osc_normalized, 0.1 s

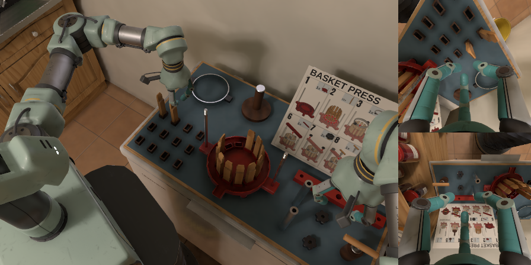R 488 -285 363, 0 0 -100, 23 97 0, 44, tips 0 -30 146, 26 15 146, -26 15 147. L 469 265 172, 0 0 -100, -9 100 0, 22, tips 0 27 147, 13 -7 147, -13 -8 147. Base. Camera 141 -289 990, 31 42 -85, 78 -63 -3

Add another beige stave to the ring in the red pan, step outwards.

[0.000, 0.000, 0.000, 0.000, 0.000, 0.000, 0.38, 0.000, 0.000, 0.000, 0.000, 0.000, 0.000, 0.000, 0.000, 0.000, -0.010, 0.019, -0.015, 0.000, 0.002, 0.015, 0.68, 0.000, 0.000, 0.000, 0.000, 0.000, 0.000, 0.000, 0.000, 0.000, 0.000, 0.000, 0.000]
